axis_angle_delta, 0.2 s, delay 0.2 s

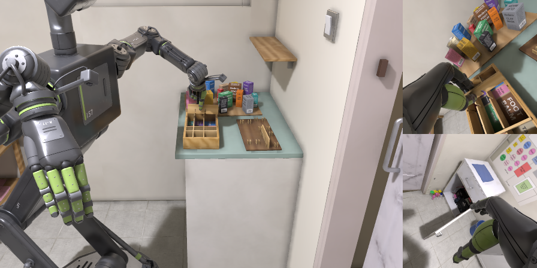R 317 -442 344, 0 -1 -100, 79 -62 0, 96, tips 15 -12 123, 21 106 124, 4 106 125, -13 107 122, -28 104 102. L 265 537 114, -4 4 -100, 24 -97 -5, 0, tips 15 -39 124, 21 -55 125, 4 -54 125, -10 -40 66, -21 -39 60. Base. Camera 663 -855 708, -24 86 -45, 96 27 0

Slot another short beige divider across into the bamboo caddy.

right position: 0.0 0.0 0.0; thumb: 0.0 0.0 0.0
left position: -0.5 -0.5 -1.3; rotation: -0.76 0.58 -0.30 1.7; thumb: 0.0 -0.6 -0.2; index: 0.0 0.4 -0.1; middle: 0.0 0.2 -0.1; ring: 0.0 0.0 0.0; little: 0.0 0.0 0.0
base: 0.0 0.0 0.0
